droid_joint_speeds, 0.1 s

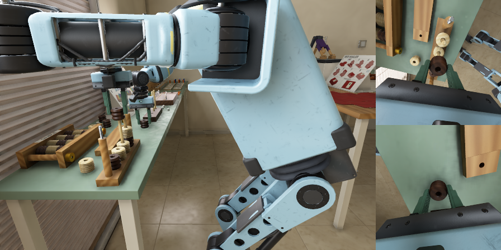R joints 114 38 -105 99 85 -74 -47, 509 -194 810, 0 -1 -100, 95 32 -1, 41. L joints 119 35 -87 119 -87 93 12, 417 117 951, 0 0 -100, -95 -31 0, 41. Torso joints 399. Base. Camera -5 670 1109, 30 -90 -32, -95 -30 -5

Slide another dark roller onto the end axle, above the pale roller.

[0.00, 0.00, 0.00, 0.01, 0.00, 0.00, 0.01, 0.74, -0.23, 0.01, -0.15, 0.03, -0.30, -0.16, 0.01, 0.74, 0.001, 0.000, 0.000, 0.00]
